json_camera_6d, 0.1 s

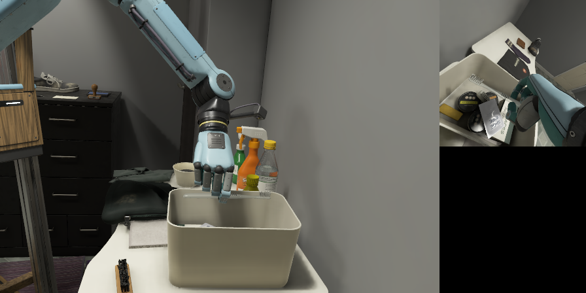R -2 109 722, -8 96 26, 12 27 -96, 0, tips 18 35 106, 20 56 108, 6 44 63, -10 42 56, -22 41 51. Camera 1166, 8 -96 -27
{"arm": {"position": [-0.002, 0.109, 0.722], "rotation": [0.990, 0.044, 0.136, 0.120, 0.268, -0.956], "gripper": 0.000, "thumb": [0.018, 0.035, 0.106], "index": [0.020, 0.056, 0.108], "middle": [0.006, 0.044, 0.063], "ring": [-0.010, 0.042, 0.056], "little": [-0.022, 0.041, 0.051]}}

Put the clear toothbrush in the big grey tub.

{"arm": {"position": [-0.002, 0.108, 0.722], "rotation": [0.990, 0.043, 0.137, 0.120, 0.268, -0.956], "gripper": 0.000, "thumb": [0.018, 0.039, 0.103], "index": [0.020, 0.050, 0.105], "middle": [0.006, 0.044, 0.063], "ring": [-0.010, 0.042, 0.056], "little": [-0.021, 0.041, 0.052]}}
